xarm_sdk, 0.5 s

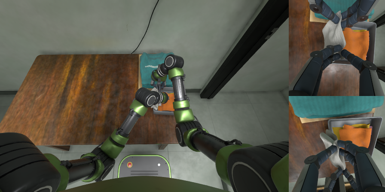R 578 -92 153, 2 -6 -100, -3 -100 6, 0, tips 0 -8 145, 12 8 147, -12 7 147. L 494 -89 154, 48 -5 -88, -5 -100 3, 0, tips 0 18 143, 12 3 145, -12 2 144. Base. Head 0 60. Camera 100 -1 868, 50 0 -87, 0 -100 0
right.set_servo_cartesian([577.5, -91.8, 152.9, 176.4, -1.4, -1.4])
right.set_gripper_position(0)
right.move_thumb(0.0, -7.9, 145.4)
right.move_index(11.5, 8.0, 146.6)
right.move_middle(-11.5, 7.2, 147.4)
left.set_servo_cartesian([494.5, -88.5, 154.0, 178.0, -28.6, -1.7])
left.set_gripper_position(0)
left.move_thumb(0.0, 18.5, 143.5)
left.move_index(11.5, 2.7, 145.0)
left.move_middle(-11.5, 2.3, 144.0)
base.move(0.0, 0.0, 0.0)
head.move(0.0, 60.1)

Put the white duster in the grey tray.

right.set_servo_cartesian([577.7, -138.9, 125.4, 173.6, -0.3, -1.4])
right.move_thumb(0.0, 8.2, 137.8)
right.move_index(11.5, -3.6, 141.4)
right.move_middle(-11.5, -7.8, 140.8)
left.set_servo_cartesian([494.4, -135.6, 126.9, 174.4, -27.6, -1.7])
left.move_thumb(0.0, 7.7, 139.5)
left.move_index(11.5, 10.9, 140.8)
left.move_middle(-11.5, 8.9, 140.7)
base.move(0.1, 0.0, 0.0)
head.move(0.1, 60.1)
